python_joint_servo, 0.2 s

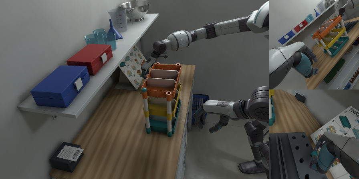R joints 73 59 -53 85 70 -50 -1, 807 -435 46, 0 -1 -100, 94 35 0, 9, tips 24 36 133, 26 76 135, 9 55 84. L joints 123 89 -99 121 96 -37 -13, 628 370 272, 22 -12 -97, -74 63 -25, 20, tips 22 -38 153, 34 -78 154, 9 -78 154. Torso joints 452. Base. Camera 870 963 883, 4 -83 -55, -99 3 -12
right.servo_j([1.269, 1.035, -0.920, 1.488, 1.217, -0.870, -0.017])
right.gripper.move(0.009)
right.move_thumb(0.024, 0.036, 0.133)
right.move_index(0.026, 0.076, 0.135)
right.move_middle(0.009, 0.055, 0.084)
left.servo_j([2.140, 1.550, -1.723, 2.110, 1.674, -0.647, -0.222])
left.gripper.move(0.020)
left.move_thumb(0.022, -0.038, 0.153)
left.move_index(0.034, -0.078, 0.154)
left.move_middle(0.009, -0.078, 0.154)
torso.move(0.452)
base.move(0.000, 0.000, 0.000)

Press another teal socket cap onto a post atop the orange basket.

right.servo_j([1.275, 1.039, -0.916, 1.494, 1.221, -0.883, -0.016])
right.gripper.move(0.000)
right.move_thumb(0.024, 0.039, 0.131)
right.move_index(0.027, 0.071, 0.133)
right.move_middle(0.009, 0.055, 0.081)
left.gripper.move(0.021)
